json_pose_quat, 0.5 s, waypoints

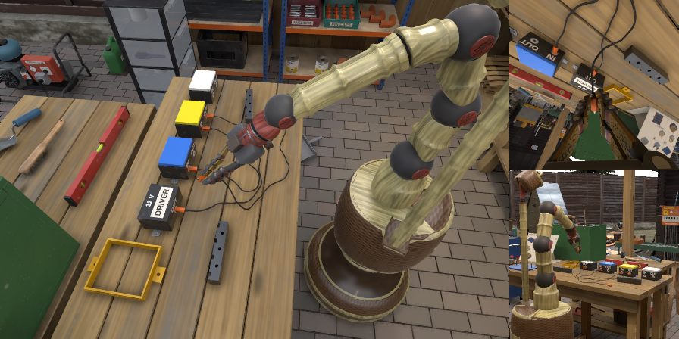R 522 403 1080, 55 45 -71, -79 56 -25, 14. Base. Camera 154 783 1776, 31 -52 -80, -88 -48 -2
{"arm": {"position": [0.522, 0.403, 1.080], "rotation": [0.377, -0.464, 0.799, 0.060], "gripper": 0.014}, "base": [0.000, 0.000, 0.000]}

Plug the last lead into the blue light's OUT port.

{"arm": {"position": [0.620, 0.257, 1.049], "rotation": [0.190, -0.320, 0.928, 0.012], "gripper": 0.001}}
